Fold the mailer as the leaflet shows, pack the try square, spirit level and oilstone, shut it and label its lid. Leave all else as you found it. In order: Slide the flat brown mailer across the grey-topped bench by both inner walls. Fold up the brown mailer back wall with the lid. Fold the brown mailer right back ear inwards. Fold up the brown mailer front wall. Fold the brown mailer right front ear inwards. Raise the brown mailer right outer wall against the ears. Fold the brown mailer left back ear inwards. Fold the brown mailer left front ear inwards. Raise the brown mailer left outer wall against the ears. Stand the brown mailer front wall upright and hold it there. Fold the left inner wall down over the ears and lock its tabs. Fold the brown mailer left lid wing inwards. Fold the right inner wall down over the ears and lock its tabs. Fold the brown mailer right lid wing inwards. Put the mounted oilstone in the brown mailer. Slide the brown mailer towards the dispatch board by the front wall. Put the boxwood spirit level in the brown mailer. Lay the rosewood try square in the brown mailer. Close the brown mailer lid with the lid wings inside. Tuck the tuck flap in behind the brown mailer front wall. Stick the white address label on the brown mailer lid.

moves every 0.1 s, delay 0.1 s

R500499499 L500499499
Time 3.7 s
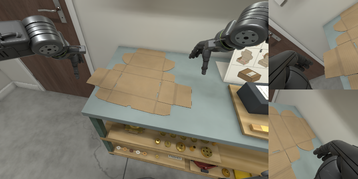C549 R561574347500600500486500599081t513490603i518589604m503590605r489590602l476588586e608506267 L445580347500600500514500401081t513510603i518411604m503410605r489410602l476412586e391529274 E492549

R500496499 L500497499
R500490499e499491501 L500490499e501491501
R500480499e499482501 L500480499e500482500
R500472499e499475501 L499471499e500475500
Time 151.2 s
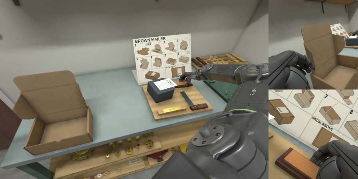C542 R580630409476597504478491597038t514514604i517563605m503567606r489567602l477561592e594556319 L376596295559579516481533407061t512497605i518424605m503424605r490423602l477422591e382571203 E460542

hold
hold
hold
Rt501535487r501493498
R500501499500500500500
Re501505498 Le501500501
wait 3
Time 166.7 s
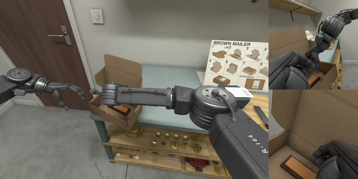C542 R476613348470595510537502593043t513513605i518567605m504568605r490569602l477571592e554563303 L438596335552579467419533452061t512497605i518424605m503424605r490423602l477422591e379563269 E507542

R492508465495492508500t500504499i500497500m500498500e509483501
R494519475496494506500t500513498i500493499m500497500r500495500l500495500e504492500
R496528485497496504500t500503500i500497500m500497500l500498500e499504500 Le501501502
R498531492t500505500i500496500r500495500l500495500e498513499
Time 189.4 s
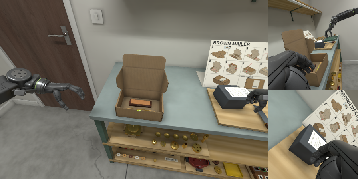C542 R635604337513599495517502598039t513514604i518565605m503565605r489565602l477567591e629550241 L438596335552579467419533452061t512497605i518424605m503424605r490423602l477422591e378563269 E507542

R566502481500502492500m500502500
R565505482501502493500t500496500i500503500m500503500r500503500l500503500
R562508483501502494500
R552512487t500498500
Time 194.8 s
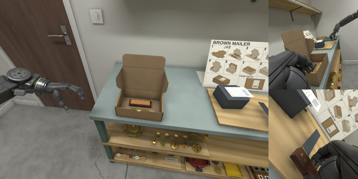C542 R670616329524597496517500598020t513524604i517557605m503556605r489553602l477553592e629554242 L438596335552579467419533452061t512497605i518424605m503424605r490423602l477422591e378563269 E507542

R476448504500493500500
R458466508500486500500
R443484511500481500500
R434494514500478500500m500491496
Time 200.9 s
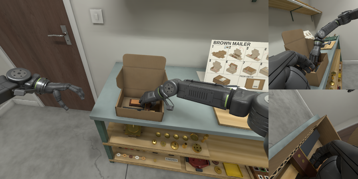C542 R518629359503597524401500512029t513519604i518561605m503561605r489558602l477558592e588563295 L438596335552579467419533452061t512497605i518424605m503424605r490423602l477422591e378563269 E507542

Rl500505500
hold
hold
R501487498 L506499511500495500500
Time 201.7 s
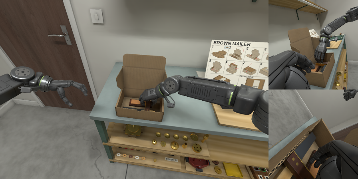C542 R518621356503597524401500512031t513517604i518561605m503561605r489561602l477563592e591557294 L442596344555579473425533442061t512497605i518424605m503424605r490423602l477422591e381566274 E507542

R504467474495511510500e522480486 L523498553501478500500
R507472476493515513500 L520497545501481500500
R510475476492516514500t500499500i500501500m500501500r500501500 L516498535501485500500
R514477477492516515500 L510498520
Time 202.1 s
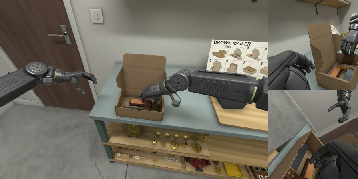C542 R519609348495598519404490525031t513518604i518561605m503561605r489561602l477563592e600549288 L449595362560579487441533426061t512497605i518424605m503424605r490423602l477422591e386566282 E507542

R519480477492516515500t500497500i500502500m500503500r500503500l500503500
R526484478493517514500
R532487478493517513500t500497500i500502500m500503500r500503500l500503500
R537490479494518513500i500503500l500502500e533500461
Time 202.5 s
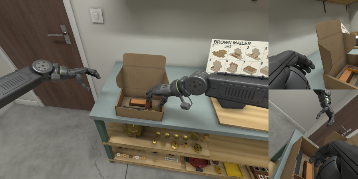C542 R527602340480597512415477547036t513515604i518563606m503564605r489564602l477566592e611548278 L450595366561579491445534424061t512497605i518424605m503424605r490423602l477422591e387567283 E507542

R541493480494518513500t500498500m500502500r501502500l500502500e532501457
R543494481494518513500t500497500i500503500m500503500r501503500l500503500
R543495480494518513500
R543495480494518513500t500496500i500503500m500503500r500504500l500503500
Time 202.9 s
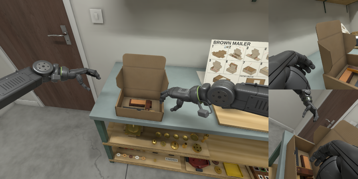C542 R539600334469594511429469563042t513512604i518566606m503567605r490567602l477569592e622549262 L450595366561579491445534424061t512497605i518424605m503424605r490423602l477422591e387567283 E507542

R543495480494518513500t500498500r500502500
R543495480494518513500t500496500i500504500m500504500r500504500l500503500
R543495481494518513500t500498500i500502500m500502500r500502500
R543495480494517513500t500496500i500504500m500504500r500504500
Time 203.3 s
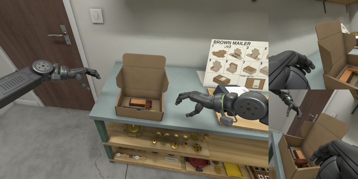C542 R555598327456589513453464581050t512508604i518570606m503571605r490571602l477573592e628553244 L450595366561579491445534424061t512497605i518424605m503424605r490423602l477422591e386567283 E507542

R543495480494517512500t500498500i499502500m501502500r500502500l500502500
R543495480495518512500t500496500i499504500m501504500r500504500l500504500
R541495481495518512500i500502500m500502500r500502500l501500500
R536496483495515511500t500496500i500503500m500503500r500503500l500503499
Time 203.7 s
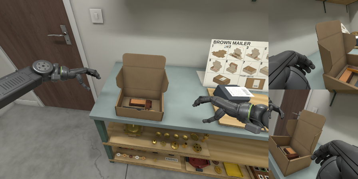C542 R567596322448583518473464589056t512505604i517573606m504574605r490574602l477576591e630556226 L450595366561579491445534424061t512497605i518424605m503424605r490423602l477422591e386567284 E507542

R528496487496511509500
R517498492497507505500i500502500
R508499496
hold
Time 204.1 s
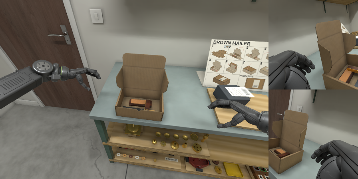C542 R576595318442579521488467594061t512503604i518576606m504576605r490576602l477578591e630557218 L450595366561579491445534424061t512497605i518424605m503424605r490423602l477422591e386567284 E507542

hold
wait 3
R499499499
hold
hold
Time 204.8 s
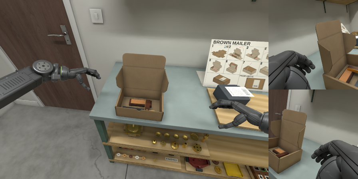C542 R576595318442579521489467594061t512502604i518576606m504576605r490576602l477578591e630557218 L450595366561579491445534424061t512497605i518424605m503424605r490423602l477422591e387567284 E507542

hold
B501499501
B508496511
B519491528
B531486545
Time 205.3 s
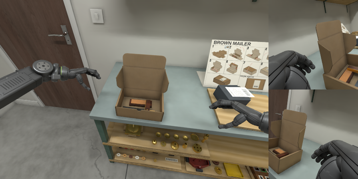C542 R576595319443579521489467594061t512502604i518576606m504576605r490576602l477578591e631557223 L451595367561579491445534424061t512497605i518424605m503424605r490423602l477422591e387567285 E507542

R501502504 L502502504 B539483554
B539483554
B531486544
R498498496501500500500 B518492526
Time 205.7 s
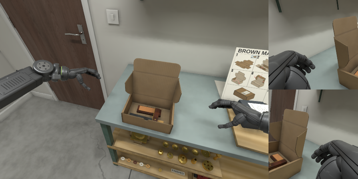C542 R576596318442579520489468594061t512502604i518576606m504576605r490576602l477578591e629557217 L450596366560579491445533423061t512497605i518424605m503424605r490423602l477422591e386567282 E507542

R497496493
hold
hold
hold
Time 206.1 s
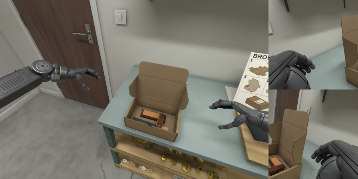C542 R576594318442579522489466593061t512502604i518576606m504576605r490576602l477578591e630558219 L451595366561579491445534424061t512497605i518424605m503424605r490423602l477422591e387567284 E507542

hold
hold
hold
hold
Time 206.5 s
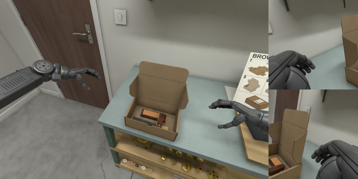C542 R576595318442579521489467594061t512502604i518576606m504576605r490576602l477578591e630557218 L450595366561579491445534424061t512497605i518424605m503424605r490423602l477422591e387567284 E507542

R496496508 L511497500500502500500
R494493520 L525495503500504500500
R491489534 L540492505500506500500
R489487541 L549490506500507500500
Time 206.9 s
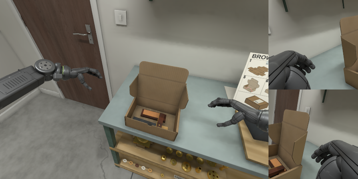C542 R575594322442579521489467594061t512502604i518576606m504576605r490576602l477578591e630556225 L455594367560579489443534425061t512497605i518424605m503424605r490423602l477422591e390567288 E507542

R487485543 L555488505500508500500
R487486541 L556487505500508500500e530497531
R489487534 L555487505501508500500e531496529
R492490525 L551488505501507500500e531497526
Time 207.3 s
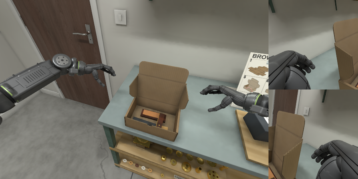C542 R571589336442579521488467594061t512502604i518576606m504576605r490576602l477578591e629554239 L473591369559579483436533431061t512497605i518424605m503424605r490423602l477422591e399567297 E507542

R495494514 L542490504501506500500e529498523
L531492502500504500500e522498516
R499498501 L518495500
hold
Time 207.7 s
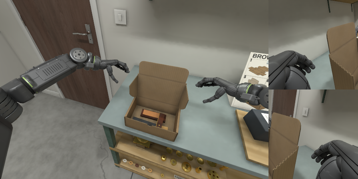C542 R569587342442579521489467594061t512502604i518576606m504576605r490576602l477578591e628553243 L488587371557579480431533435061t512497605i518424605m503424605r490423602l477422591e406566303 E507542

hold
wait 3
L499500499
L498500499
hold
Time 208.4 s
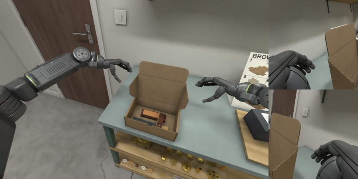C542 R569587342442579521489466594061t512502604i518576606m504576605r490576602l477578591e628553243 L488587371558579480431533435061t512497605i518424605m503424605r490423602l477422591e407566303 E507542

hold
hold
R490499501500498499500l500499500 L508499495501502500500
R481499504500495498500 L517499491501504500500t500499500r500501500
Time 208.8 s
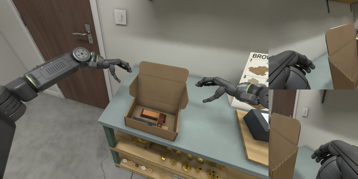C542 R569587342442579521488466593061t512502604i518576606m504576605r490576602l477577591e628553244 L488587371558579480431533436061t512497605i518424605m503424605r490423602l477422591e407566303 E507542

R473500506501494498500 L524499487502506501500i500501500m500501500
R471500507501494498500t500502500i500498500m500498500r500498500l499500500e494494522 L526499486502507501500t500498500i500502500m500502500r500502500l500502501
R471500504503494499500t500505500i500499500m500499500e493493521 L524500484503506499500t501493500i500503500
R471500501505494500500t501513500i500495500m500497500r500495500l499498500e494496518 L522500482504506496500t500498500i500502500m500502500r500503500
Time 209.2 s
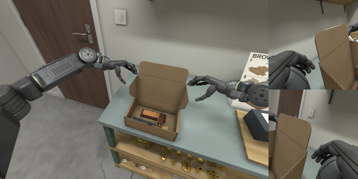C542 R559588344443580518481466592058t512504604i518575606m504575605r490575602l477574592e626552250 L497588366555580477426534442057t513495605i518426605m503426605r490425602l477424591e410566305 E507542

R471502496509495502500t500504500i500497500m500495500l500499500 L518503479506505492500t500498500m500501500r500504500l500504500
R472504491513496504500t500502500i500496500r500495500l500498499 L514504476508505489500t500489500i500507500m500504500r500507500l500506500
R476508485515494505500t500501500i500500499m500499500l499501499e501521497 L507508474508506486500t501477497i500513499m500507499l500505500e495518493
R480511480516492505500t501514499i500494500m500498500r500497500l499501499e503541489 L501511474509507486500t503465491i500519498m500510498e491530485
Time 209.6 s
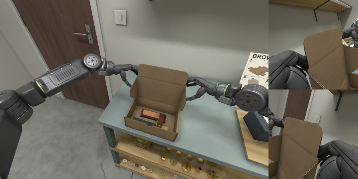C542 R549589341438574525476452584049t513510604i517571605m504571605r490569602l478568593e626553253 L503589358564574480428549451035t512480604i517433605m504432605r490432602l477430592e408572303 E507542

R486513479515491505500t501523496i500490499m500496499r500497500l499500498e502556483 L496513476509508487500t503473492m500507499
R491513480514492504500t501515498i500494500m500497500e499560479 L494514478508508488500t501486495i500515497m500510499r500502500l500502500
R496509485511494503500i500493500m500495500r500495500l499496498e497546483 L495511484506507491500t499502501i500511498m500507500r500508500l500508500
R498505491t500505499i500492499m500495500r500494500l499496499e497528490 Lt498507503i500507500m500504501r500511500l500511500
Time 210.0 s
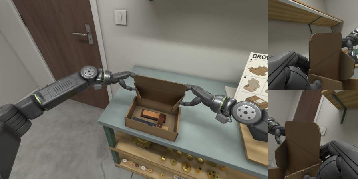C542 R546593336433568530471440574031t513523603i517566605m504567605r490566602l477567592e626570247 L501592352571568481431561461016t514468601i517438604m504441603r490435602l477434592e405582298 E507542

Rt500503500i500494500l500496500 Lt498508503i500505500m500500501
R499500499t499498501i500498500m500499500r500496500l500496500 Lt498507502i500503500m500498501
Lt499505501i500502500
Rt499500500m500499500r500497500l500497500 Lt499504500i500501500
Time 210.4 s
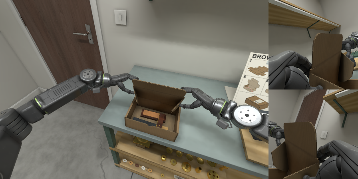C542 R546593336432567531471438573030t513521604i517564605m504563605r490560602l477561591e626573245 L501593352572567481432563463026t512478604i517439605m504440605r490444602l477442592e406583297 E507542

Ri500498500 Lt500502500m500499500
Rt499500500 Li500501500
Ri500499499 Lt501501500
R499501498500498499500t499499501i500499500m500501501 L500502497501502502500i501500500m500499500
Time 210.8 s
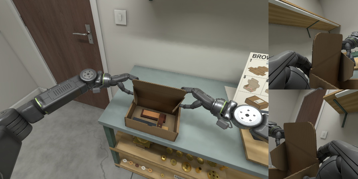C542 R546593336432567530471438573030t513521604i517564605m504562605r490558602l477560592e626573245 L501593352572567481432563463028t512480604i517439605m504440605r490444602l477442592e406583297 E507542

R498505494499492495500 L500506492503507505500t501501500
R497508491498488491500 L499509489505511509500i500501500
R497509491497486487500 L499510488505513513500t500499500i499501500m500501500
R497507492495486486500t500501500i500500499 L499507490505513515500t500501500i499499500m500499500r500498500l500498500
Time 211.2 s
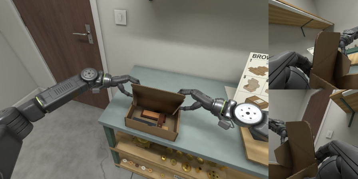C542 R546596333435573522458442570032t512519605i517564606m504563606r490558602l477560592e625574246 L500596349564573477423558473030t512481604i517438605m504439605r490444602l477442592e407581299 E507542

R497506494494487484500t500501500i500500499 L499506493505512517500t500502500i500498500m500498500r500497500l500497500
R498505495493488483500t500501500i500501500l500501500 L499504494505511517500t500501500i501500500m500499500r500499500l500499500
R498503495492489483500t500500499i500501501m500502500r500502500l500502500 L499504495504510518500i501500500m500499500r500499500l500499500
R499503496492490483500i500500501m500501500r500501500l500501500 L499503495504510518500t500504500i500497500m500495500r500495500l500495500
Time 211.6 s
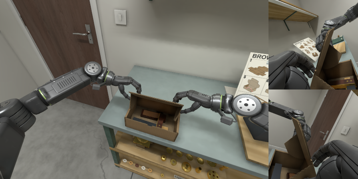C542 R546598331448585507438457566034t512518605i517565605m504564606r490559602l477561592e624571252 L499598347545585474411543486035t512484604i518435605m503438605r490442602l477440592e410576303 E507542

R498503495492490483500t500499500i500501500m500502500r500502500l500501500 L498503495504510518500t500510500i500491500m500491500r500488500l500487500e513480513
R499503496493491485500t500493500i500505500m500506500r500507500l500507500 L498503496504509516500t500510500i500490499m500492500r500488500l500488500e513482512
R499502497496494490500t500488500i500510500m500509500r500512500l500513500 L498501497503506510500t500506500i500494499r500491500e509488508
R499501498498497495500t500490500i500510500m500506500l500511500 L499500498502503505500i500499500l500497500
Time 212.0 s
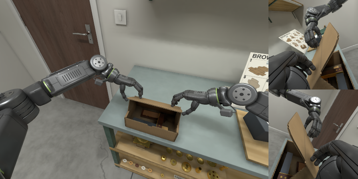C542 R546600329463593495426474562046t512512605i517571606m504570606r490566602l477568592e622568258 L498600346525593474403526498053t512493604i518426605m503429605r490429602l477427592e413570306 E507542

Ri501508499r500506500 Lt501500500i500502500m500499500l500499500
hold
Rt501500500i501501500 Li500503500
Rt501498500i500499501m500502500r500503500l500502500 Lt500501500i501502501m500499500r500499500l500499500
R498500499496501496500i500496501 L500500498499500505500t500502500i501501501m500497500r500498500l500498499
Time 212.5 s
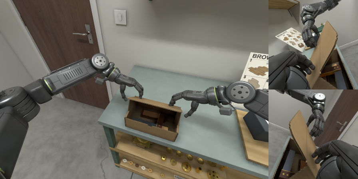C542 R546600329465593494425476561057t512506605i518579605m504572606r490572602l477574592e622568258 L498600346524594474403524498053t513493604i517426605m503428605r490428602l477426592e413570307 E507542

R496500499491501492500t500496500i500498500m500504500r500504500l500503499 L501501497498500512500t500501500i501502501m500499500r500499500l500499500
R495501498487501488500r500503500e491489522 L502502496497500517500t500504500i501498500m500496500r500496500l500497499
R495501498486501487500t500496500i500501500m500503500r500504500l500503499 L502503496497499519500t500502500i500499500m500499500r500499500l500498499
R495502498486501486500i500503500m500503500r500503500l500503499 L503503495497499520500t500505500i500495500m500495500r500495500l500495498e520478512
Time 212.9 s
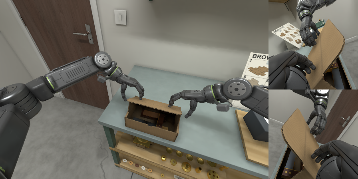C542 R545600329475595483424492564062t513502605i518577605m504577606r490577602l477578591e620565264 L498600345509595471400509498059t513496604i518425605m503425605r489424602l477423591e417565309 E507542

R495502498485501486500t500497500r500503500 L503502495497499520500t500501500i500498500m500499500r500499500l500499500e520471511
R494502498485501486500t500497500i500503500m500504500r500503500l500503499 L503502495497500520500t500506500i500493500m500495500r500495500l500495498e523469511
R495502498485501487500t500500499i500499500m500499500r500499500l500499500e488495519 L502503496497499520500t500501500i500497500m500499500r500499500l500499500e524471509
R500496504490501490500t500505500i500497500e486492520 L503503494495495516500t500505500i500493499m500495500r500495500l500496498e521473507
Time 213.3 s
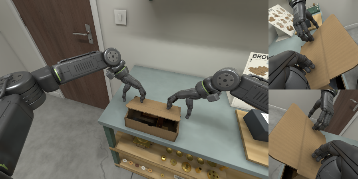C542 R544601328490594466425515565069t513499605i518580606m503580606r490580602l477580590e615562272 L499601343487594467401485497068t513501604i518419606m503421605r489421602l477420590e424556313 E507542

R507489511t500516501i499491501m500495500r500494500l500495502e490488515 L504503493492488512500t500501500i500498499m500498500r500498500l500499499e513480504
R508488523501498499500t501527498i499486500m500492499r500494500l499496501e490490513 L506503490490483508500t500505500i500495499m500495500r500495500l500496498e505488500
R504492532506496503500t500498500i500501500m500499500r500499500l499498500e488496515 L506503490489480506500t500501500i500498500m500499500r500499500l500499500e503496501
R495503541511494505500t500495499i500500499m500496500r500496500l500496500 L507504489489480505500t500504500i500497500m500494500r500496500l500498499e501499500
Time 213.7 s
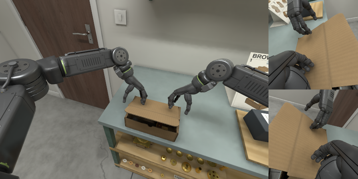C542 R546599332494593463426521564040t513518605i517569606m504573605r490574602l477574592e611559277 L500602341482588457405474485074t512504604i518415605m503419605r489417602l477417588e427551313 E507542

R487512548515493507500t499496500i500497499m500495500r500495500l500495500 L506505490489480505500t500501501i500502501m501496501r500499500
R482519553518492508500t500502500i500498500m500495500l500495500 L506504489489480505500t500504499i500499500m501491500r500496500l500497498
R481522554519491508500t500504500i500495500m500495500r500495500l500495500 L506504489489480505500t500501500i500501500m501494500r500499500l499497499
R481527547518492507500t500504500i500495500m500495500r500495500l500495500 L506505489489480505500t500503499i500497499m500491500r500496500l499495497
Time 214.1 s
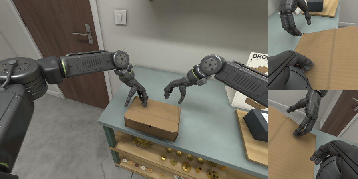C542 R541603352488597479418502558044t513513605i517569606m504568605r490569602l477568592e603565284 L503603337491580441414464465081t512508604i518414605m504412605r489414602l477417588e426550313 E507542

R481533538515494506500t500504500i500495500m500495500r500495500l500495500 L506505489489480505500m500498500
R482541524510496504500t500504500i500495500m500495500r500495500l500495500 L507506488496481504500t500503499i500497499r501496500l500497498
R483546513t500504500i500495500m500495500r500495500l500495500 L507506487505482503500t501500500i500500501m500504500r501499500l500499500e491487496
R486545504t500505500i500494500m500495500r500495500l500495500 L508506486513484502500t500502500i500498500m500500499r500497499l500498499
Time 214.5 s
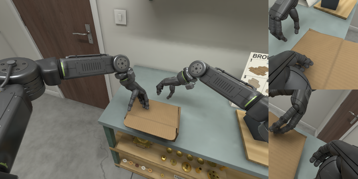C542 R535614362484598490415491552034t513517605i517563606m504563605r490563602l477562592e594573289 L505605334500575434424457451081t512510603i518412604m504409605r490410602l476413586e424549312 E507542

R489538500t500505500i500494500m500495500r500495500l500495500 L508506486517485502500t500501500i500499500m500501500r500498500
R494525499t500505500i500494500m500495500r500495500l500495500 L509507486518485503500t500502499i500498499m500498499r500496499l500499499
R496512499t500505500i500494500m500495500r500495500l500495500 L510507487518485503500m500499500
R499504499t500505500i500494500m500495500r500495500l500495500 L510508486517485503500t500501499i500498499m500498499r499497498
